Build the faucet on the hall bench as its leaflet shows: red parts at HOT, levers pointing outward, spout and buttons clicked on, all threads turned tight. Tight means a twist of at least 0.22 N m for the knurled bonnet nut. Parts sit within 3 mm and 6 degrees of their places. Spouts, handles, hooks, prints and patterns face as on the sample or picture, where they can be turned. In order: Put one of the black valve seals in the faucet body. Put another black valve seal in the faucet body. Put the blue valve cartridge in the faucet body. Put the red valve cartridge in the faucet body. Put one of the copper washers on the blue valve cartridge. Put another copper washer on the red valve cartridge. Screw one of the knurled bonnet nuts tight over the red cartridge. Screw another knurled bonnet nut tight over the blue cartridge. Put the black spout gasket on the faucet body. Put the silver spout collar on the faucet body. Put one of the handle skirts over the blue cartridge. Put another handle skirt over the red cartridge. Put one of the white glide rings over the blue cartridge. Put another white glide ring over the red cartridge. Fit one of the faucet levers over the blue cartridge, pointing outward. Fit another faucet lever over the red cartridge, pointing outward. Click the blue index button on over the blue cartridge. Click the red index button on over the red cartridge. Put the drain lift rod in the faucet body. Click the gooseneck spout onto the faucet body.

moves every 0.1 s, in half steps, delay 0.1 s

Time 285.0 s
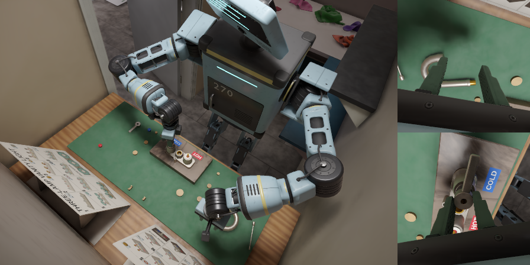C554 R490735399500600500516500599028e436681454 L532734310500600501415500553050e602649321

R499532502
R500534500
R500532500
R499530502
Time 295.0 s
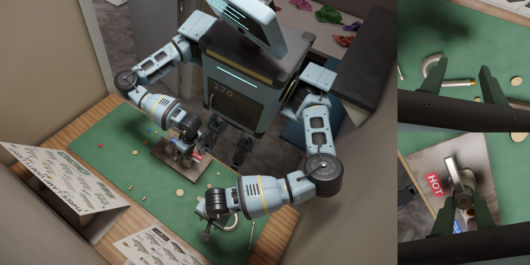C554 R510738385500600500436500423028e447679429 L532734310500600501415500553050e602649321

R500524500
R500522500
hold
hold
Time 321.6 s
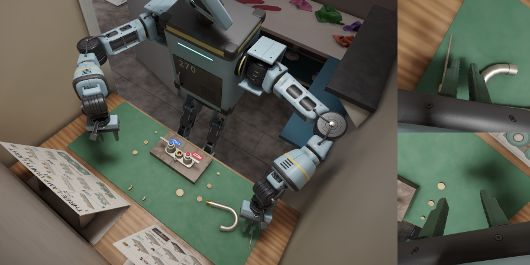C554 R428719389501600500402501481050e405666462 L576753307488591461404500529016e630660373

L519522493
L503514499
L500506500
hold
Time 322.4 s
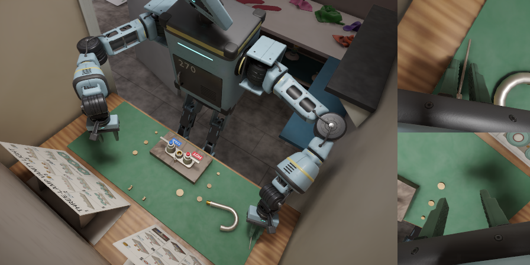C554 R427719389501600500402501481050e405666462 L579758306488590459404500528016e629662372

L498528503500500500500
L499524502
L500516500
hold
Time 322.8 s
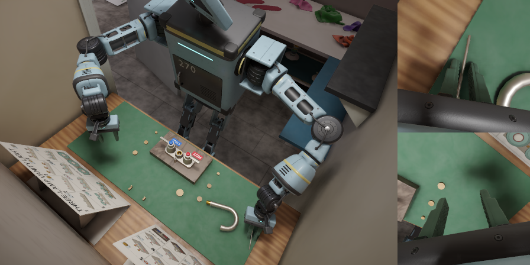C554 R427719388501600500402501481050e405666462 L579763306488590459404500528016e627663371

L500502500
L500502500500500500484
hold
hold
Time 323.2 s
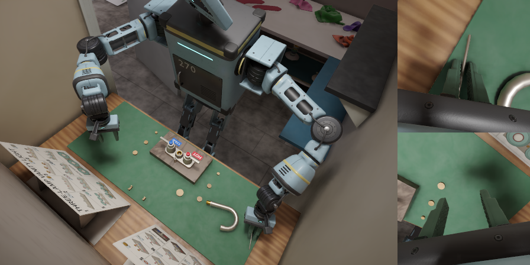C554 R427719389501600500402501481050e405666462 L579763306488590458404500528004e627663371

hold
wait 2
L500488500
L495470504
L479450520508496498500
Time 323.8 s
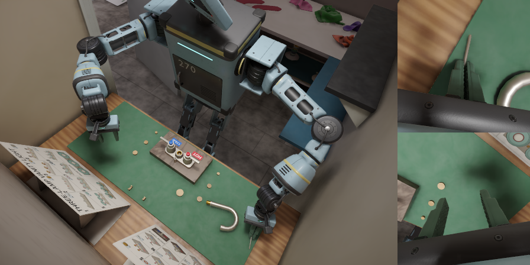C554 R427719388501600500402501481050e405666462 L579761307488590459404500528003e627663371

L462442540519492495500
L443454559531490491500
L427472573541486490500
L420482580546484491500
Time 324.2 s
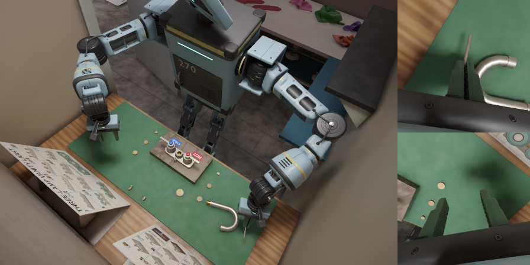C554 R428719389501600500402501481050e405666462 L567750318495597477402500521003e625660369

L419482582546484491500
L418480584546486493500e433492464
L418480584545484495500e431494467
L419478582545484495500e433500471
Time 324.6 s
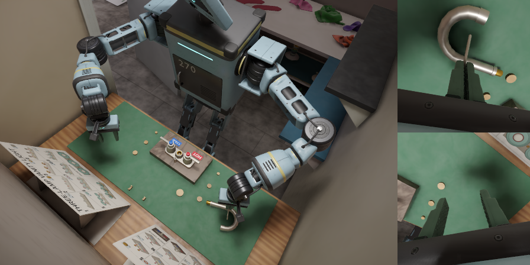C554 R427719389501600500402501481050e405666462 L550746335501600509400500509003e611658362

L418480584547484496500e433506475
L417478583545484499500e435510479
L416474580544484501500e439512484
L419478582546486502500e442522488
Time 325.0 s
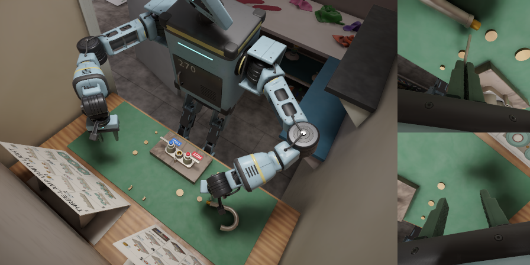C554 R427719388501600500402501481050e405666462 L533741353500591542400501497003e597660357

L418474581547484503500e445524490
L417472578546484505500e448526494
L417474578546484505500e450532497
L415470577544484506500e453534500
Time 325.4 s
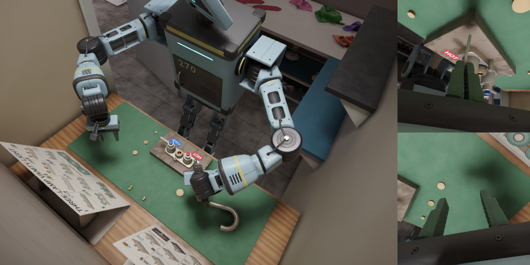C554 R427719388501600500402501481050e405666462 L514735369491572569401501486003e586666356

L419474575542484507500e458538503
L428480564537486509500e464540506
L441484551530490509500e470534507
L464502532518494504500
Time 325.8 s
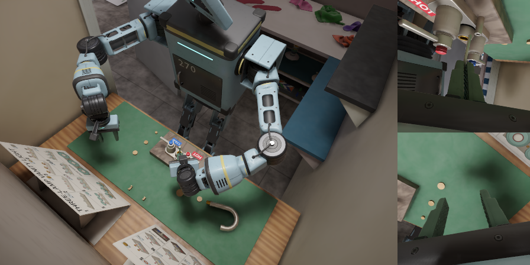C554 R427719388501600500402501481050e405666462 L499730383480550584403501477003e578673356

L483516516
L496514502
hold
hold
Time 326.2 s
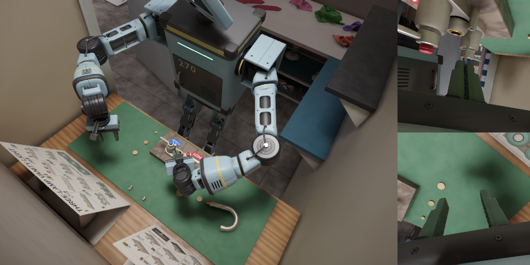C554 R428719388501600500402501481050e405666462 L497733385479547586403501475003e576676357

hold
L498506503
L496512507499500502500
L496514507
L499510502
